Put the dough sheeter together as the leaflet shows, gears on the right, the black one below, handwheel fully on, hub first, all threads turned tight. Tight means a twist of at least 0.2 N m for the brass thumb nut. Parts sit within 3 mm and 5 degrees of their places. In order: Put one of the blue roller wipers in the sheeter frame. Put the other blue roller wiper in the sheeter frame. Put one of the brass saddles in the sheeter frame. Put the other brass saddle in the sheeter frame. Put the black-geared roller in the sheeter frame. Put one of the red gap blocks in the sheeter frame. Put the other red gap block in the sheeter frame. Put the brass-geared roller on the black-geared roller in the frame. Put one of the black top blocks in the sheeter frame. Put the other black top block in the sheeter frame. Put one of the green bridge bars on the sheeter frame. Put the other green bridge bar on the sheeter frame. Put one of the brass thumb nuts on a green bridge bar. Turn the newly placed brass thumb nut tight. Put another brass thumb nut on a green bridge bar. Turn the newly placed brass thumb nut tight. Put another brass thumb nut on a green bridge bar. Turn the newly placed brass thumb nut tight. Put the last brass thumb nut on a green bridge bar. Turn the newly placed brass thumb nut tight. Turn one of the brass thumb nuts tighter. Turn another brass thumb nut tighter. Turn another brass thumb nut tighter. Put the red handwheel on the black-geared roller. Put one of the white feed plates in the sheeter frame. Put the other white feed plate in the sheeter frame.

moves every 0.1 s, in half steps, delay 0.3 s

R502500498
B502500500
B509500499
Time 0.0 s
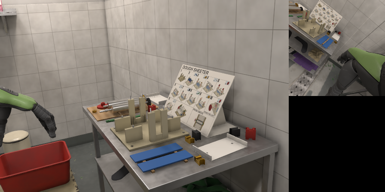C516 R424562396500600500589500546096t515488623i521606624m504606625r487607622e408452345

B518500498
R506504499 B528500497
B536500496
B544500495
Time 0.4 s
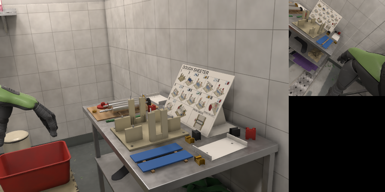C516 R427561398501600500589500546096t515488623i521606624m504606625r487607622e411452347

B550500495
B556500494
B561500494
B565499493
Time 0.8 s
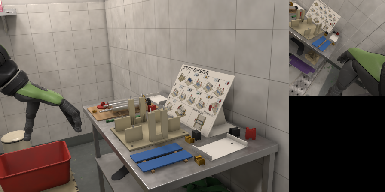C516 R444562405500600500590500544096t515488623i521606624m504606625r487607622e427452354

B567499493
B568500494
B568500495
B568500493
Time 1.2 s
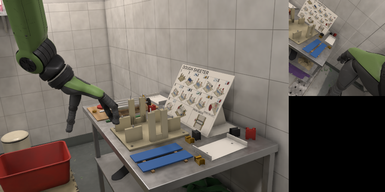C516 R466562413500600500590500543096t515488623i521606624m504606625r487607622e445452361

B566499493
B562499493
B557500495
B551500497
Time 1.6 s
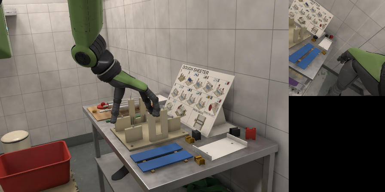C516 R493562424500600500591500541096t515488623i521606624m504606625r487607622e471452372

B545500496
B538500496
B530500497
B521500497
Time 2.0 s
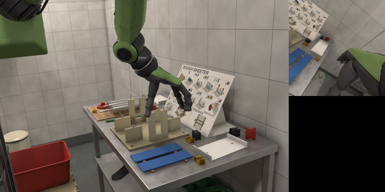C516 R517562432500600500592500540096t515488623i521606624m504606625r487607622e497452382

B512500498
B503500502
B499500512
B499500528
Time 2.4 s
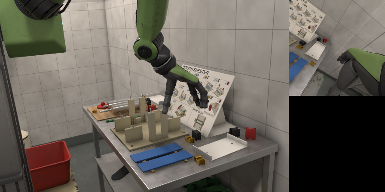C516 R526562435500600500592500539096t515488623i521606624m504606625r487607622e506452385

B500500544
R507502503 B500500557
B501500565
R502500502 B501500569
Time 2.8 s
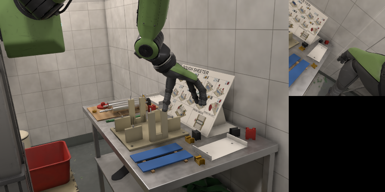C516 R526562441500600500590500544096t515488623i521606624m504606625r487607622e508452389

B500500569
B499500565
B500500557
B500500546
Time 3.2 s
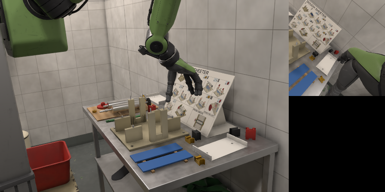C516 R528562470500600500578500563096t515488623i521606624m504606625r487607622e522451417

R503502495 B500500532
B500500517
R500500492
hold
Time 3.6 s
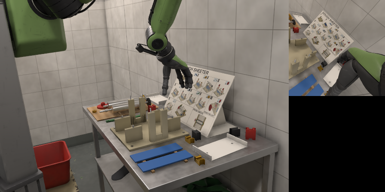C516 R525562488500600499568500573096t515488623i521606624m504606625r487607622e527451435

hold
hold
hold
hold
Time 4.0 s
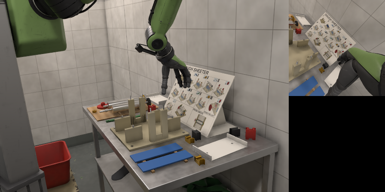C516 R524562488500600500567500574096t515488623i521606624m504606625r487607622e527452435

hold
R499500496500498500500t500501500i500499500m500499500r500499500
R495502497498492502500t500509501i500491501m500491500r500491500
R489504496497482503500t500512501i500487501m500488500r500488500
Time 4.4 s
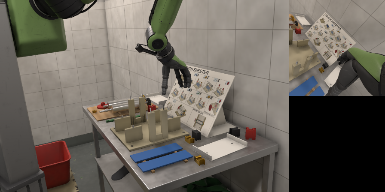C516 R525562488500600500567500574096t515488623i521606624m504606625r487607622e527452435

R483504497495474503500t500514501i500486501m500488500r500488500
R479502498493468504500t500506500i500495500m500490500r500495500
R477500499495466505500t500505500i500496500m500495500r500495500
R477500499497464505500t500504500i500499500m500499500r500496500
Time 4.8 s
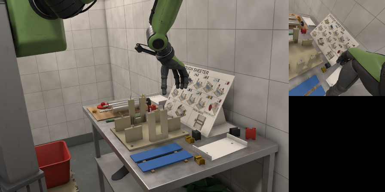C516 R522562488498600497558504582079t515500624i521592626m504595625r488595622e527452433

R479498496497464503500t500513500i500494500m500498500
R479498496498464502500t500504500i500499500m500499500
R479496498501464504500t500498500
R481494498501464504500t500494500
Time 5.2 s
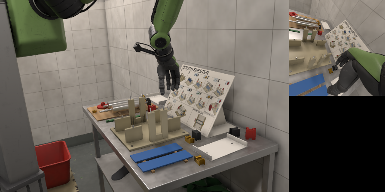C516 R517562488497600493537508593069t515506624i521589626m504590625r488590622e526451431

R481494498502464502500
R481492496504466501500
R479490496504466501500
R481490496506464501500
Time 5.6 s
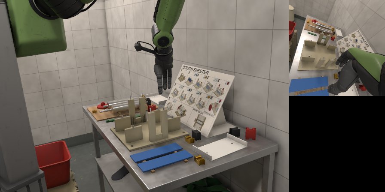C516 R512561489498600492506508599067t515506624i521588626m504589625r488589622e526451428

R483488497508464500500
R483488497509466502500
R483490496509470502500
R487492495506476501500
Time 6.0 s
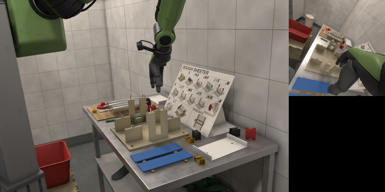C516 R508559489499600495483504598068t515506624i521588626m504589625r488589622e525451426

R491492496506482499500
R495494497504486499500
R497496497
hold
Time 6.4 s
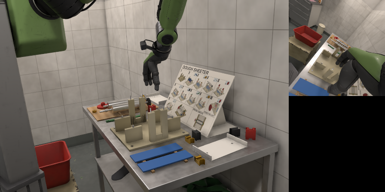C516 R504557489499600501461498592068t515506624i521588626m504589625r488589622e525451424

hold
R503500495
hold
R501506496
R501514496e500514498
R501522496e500524498
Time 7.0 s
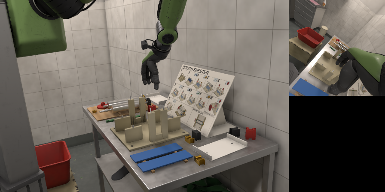C516 R504557489499600502458498591068t515506624i521588626m504589625r488589622e525451424

R502532498e500532498
R502542498e500540500
R502548498e500546498
R502554498e501550496
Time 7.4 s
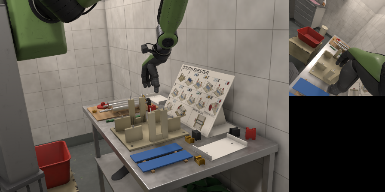C516 R503560489499600502458498591068t515506624i521588626m504589625r488589622e525454424

R502552498e501548496
R502550500500500502500e500546498
R500546500e500544500
R500548502e500544500
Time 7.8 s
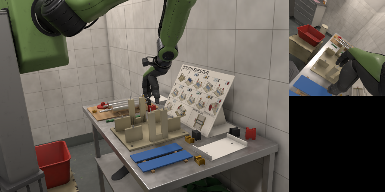C516 R504573489500600502459498591068t515506624i521588626m504589625r488589622e525467423

R500548502e500542500
R500548502e500542500
R500548502e500542502
R500548502e500542502
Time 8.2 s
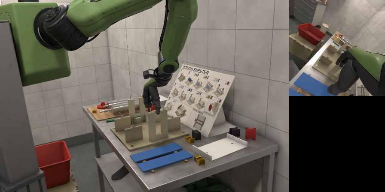C516 R504581489499600502459497591068t515506624i521588626m504589625r488589622e525475423

R500546502e500542502
R500548502e500544500
R502548502e500542500
R502548502e500542500
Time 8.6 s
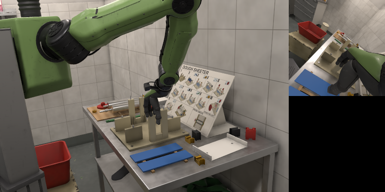C516 R504591489499600502459498591068t515506624i521588626m504589625r488589622e525485423

R500548502e500542502
R500548502e500542500
R500546502e500542500
R500548502e500542500
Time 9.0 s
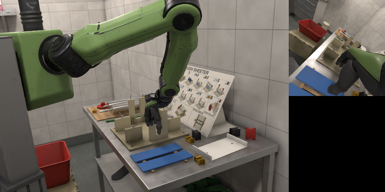C516 R504603489499600502459497591068t515506624i521588626m504589625r488589622e525497423

R500546502e500542502
R500538502e499536504
R500528502e499528504
R502518498
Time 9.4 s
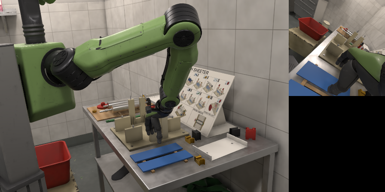C516 R504611489499600502459497591068t515506624i521588626m504589625r488589622e525505423

R501506496
hold
hold
hold
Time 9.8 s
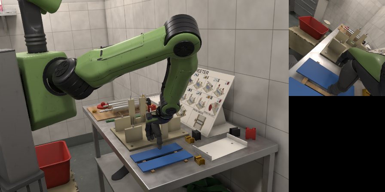C516 R504616489499600502459497591068t515506624i521588626m504589625r488589622e525511424

R502500498
R502498498502498500500
hold
R502500498
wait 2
R500506498
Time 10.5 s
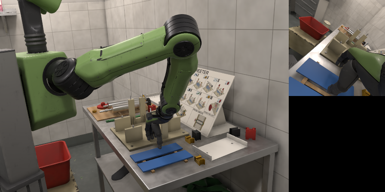C516 R504616489499600503458497591068t515506624i521588626m504589625r488589622e525511423

R500518498e499516504
R502534498e501530504
R502544498e500540502
R502542498e500540502
R502530498e500528502
R501514496
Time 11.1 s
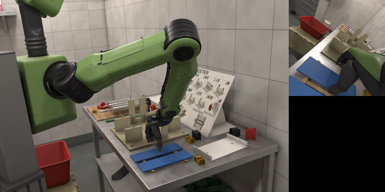C516 R504621489499600503458497591068t515506624i521588626m504589625r488589622e525518423

hold
hold
R501502496
hold
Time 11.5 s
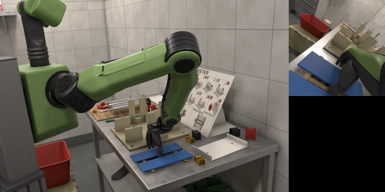C516 R504626490499600503458497591068t515505624i521588626m504589625r488589622e525522423

Rt500504500i500497500m500496500r500496500
Rt500512500i500489500m500488500r500488500
Ri500489500
Rt500506500i500499500m500500499r500496500
Rt501513499i500497499m500500499r500499500
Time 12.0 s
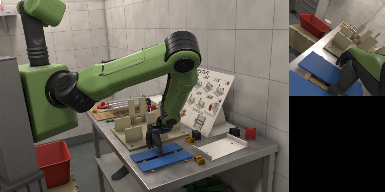C516 R504626489499600503458497591065t515506624i521586626m504586625r488587622e525521424

Rt501521497i500492499m500497499
Rt501521497i500490499r500497499
Rt501521497i500487499m500493500r500496499
Rm500493499
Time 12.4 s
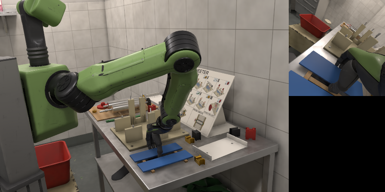C516 R504626489499600503458497591055t515512624i521581625m504582625r488580622e525521424

Rt501521497
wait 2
R502496498
R502486498e500484500
R501474496e500472500
R501464496e500462500
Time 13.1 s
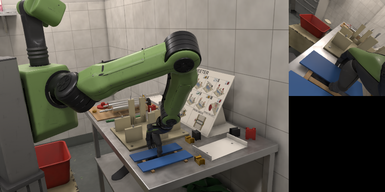C516 R504626489499600503458497591053t515513624i521580626m504580625r487579621e525521424

R501456496e498456502
R501448496e499448504
R501446496e497446507
R501448494e499450504
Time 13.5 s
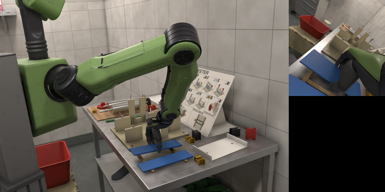C516 R504619490499600503458497591053t515513624i521580626m504581625r488576621e525514423

R500454492e500454502
R502452491e498454502
R502452491e498454502
R502454491e498454502
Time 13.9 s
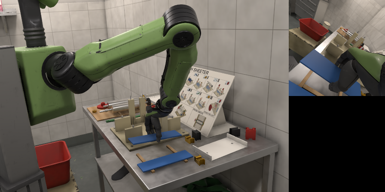C516 R503608490498600503457497590053t515513624i521580626m504581625r488576621e524503424

R500454492e500454502
R500452492e499452504
R502452491e499452504
R502452491e499452504
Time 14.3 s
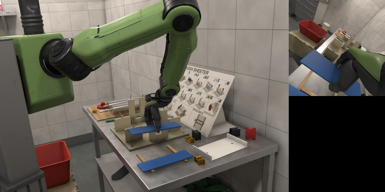C516 R503598490498600503457497590053t515513624i521580626m504581625r488576621e525493424

R502452491e498452502
R502452491e498454502
R502454491e500454502
R500454492e500454502
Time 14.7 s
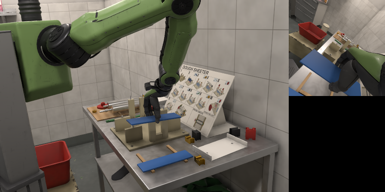C516 R504589490498600503457497590053t515513624i521580626m504581625r488576621e524485424

R500454492e500454502
R500460492e500458500
R502472491e502468500
R503482493e500480502
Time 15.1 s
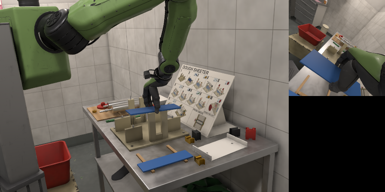C516 R503578490499600503458497590053t515513624i521580626m504581625r488576621e525473424

hold
hold
hold
B500500504
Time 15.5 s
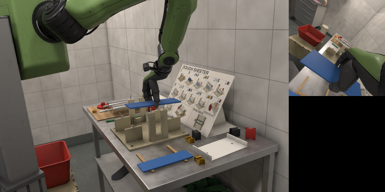C516 R504574489499600503458497591053t515513624i521580626m504581625r488576621e525469423

B500500514
B500500527
B500500541
B500500552
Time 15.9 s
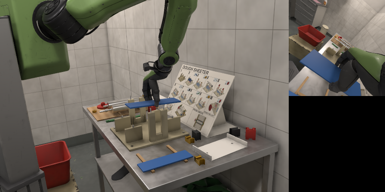C516 R503574490499600503457497590053t515513624i521580626m504581625r488576621e525469424

R496498501 B500500561
B500500568
R493496497500500498500t500521497i499487498m501493498r500499501 B500500573
B500500574
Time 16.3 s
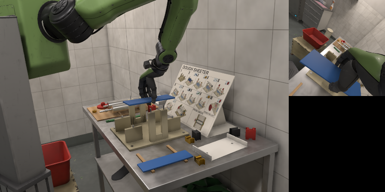C516 R498574506498600503443497582053t515513624i521580626m504581625r488576621e529469444

B500500573
B500500569
B500500563
Rr500498500 B500500555
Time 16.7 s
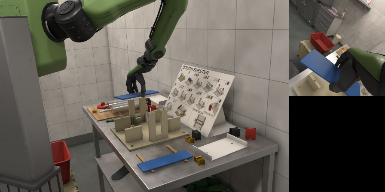C516 R485574526498600502426497568053t514513624i521580625m505580625r488576622e529468473

B500500545
B500500532
B500500519
hold
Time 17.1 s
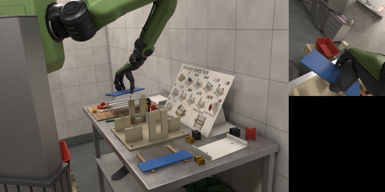C516 R473574538498600502417497555053t514513624i521580625m505580625r488576622e526468490

R503500493t502522497m500493499
hold
hold
R500498498
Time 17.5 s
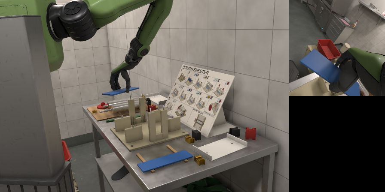C516 R469574541498600502414497551053t514513624i521580625m505580625r487576622e523468498

hold
hold
R502504489500492502500
R502512481503484503500
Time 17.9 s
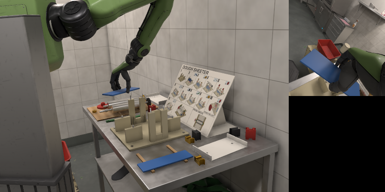C516 R470574541498600502414497551053t514513624i521580625m505580625r487576622e524468498

R503518475505476505500
R504524469505472505500
R505530464505470503500
R507532466506470499500
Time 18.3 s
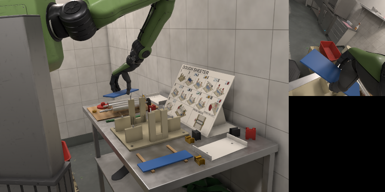C516 R470576538496600503410495544053t514513624i521580625m505580625r487576622e524470497

R511528475507474496500
R516522486509480494500
R515516495509486494500
R512510499507490494500
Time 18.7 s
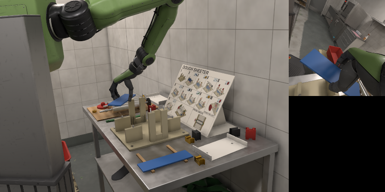C516 R471583532494600506403492523053t514513624i521580625m505580625r487576622e526475497

hold
hold
hold
hold
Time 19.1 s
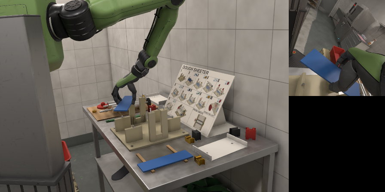C516 R474586532497599511401495512053t514513624i521580625m505580625r487576622e526477499

hold
hold
R499498496
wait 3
R499504496
R499516496e498516502
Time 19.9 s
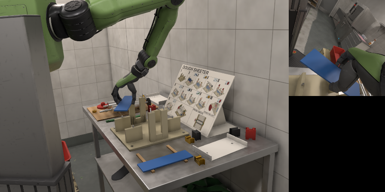C516 R474586532497599511401495512053t514513624i521580625m505580625r487576622e526477499

R499532496e500532502
R502546498e500542500
R500550498e500546500
R500548498e500544500
R498540498e498540502
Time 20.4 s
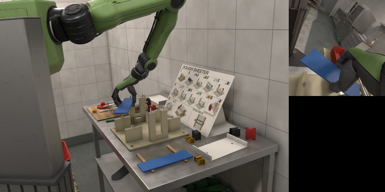C516 R474591531497599511401495512053t514513624i521580625m505580625r487576622e526484499

R498524498e498526502
hold
Rt503522496m499493498r501499500
hold
